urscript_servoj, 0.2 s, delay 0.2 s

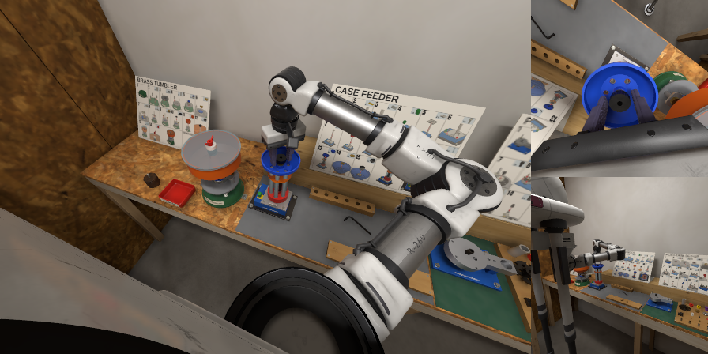R joints 38 95 -76 115 100 -100 -147, 653 142 241, 1 0 -100, -70 72 -1, 42. Torso joints 655. Base. Camera 241 29 661, 60 24 -77, 37 -93 0
servoj([0.6712, 1.6513, -1.3254, 2.0000, 1.7386, -1.7529, -2.5609])
rq_move(157)
set_torso([0.655])
set_base([0.000, 0.000, 0.0000])

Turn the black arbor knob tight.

servoj([0.6690, 1.6411, -1.3182, 1.9994, 1.7326, -1.7624, -2.6714])
rq_move(166)
